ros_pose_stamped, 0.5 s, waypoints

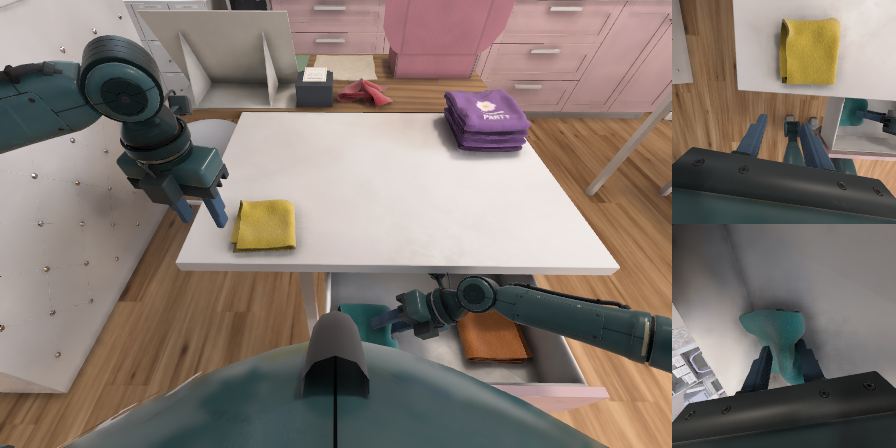R 354 -101 678, 2 72 -69, -1 -69 -72, 34. L 411 201 961, 8 0 -100, -17 -98 -1, 46. Base. Head 0 49. Camera 107 0 1289, 66 0 -75, 0 -100 0
right_pose: {position: {x: 0.3544, y: -0.1011, z: 0.6783}, orientation: {x: -0.920, y: 0.009, z: -0.005, w: 0.391}}
right_gripper: {position: 0.0344}
left_pose: {position: {x: 0.4110, y: 0.2015, z: 0.9606}, orientation: {x: -0.995, y: 0.087, z: -0.039, w: 0.003}}
left_gripper: {position: 0.0457}
base: {forward: 0.0000, left: 0.0000, turn_left: 0.000}
head: {pan: -0.002, tilt: 0.852}

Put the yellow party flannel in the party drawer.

right_pose: {position: {x: 0.3548, y: -0.1389, z: 0.7011}, orientation: {x: -0.921, y: 0.005, z: -0.004, w: 0.390}}
right_gripper: {position: 0.0374}
left_pose: {position: {x: 0.4177, y: 0.1949, z: 0.9605}, orientation: {x: -0.996, y: 0.080, z: -0.038, w: 0.010}}
left_gripper: {position: 0.0537}
base: {forward: -0.0001, left: 0.0000, turn_left: 0.000}
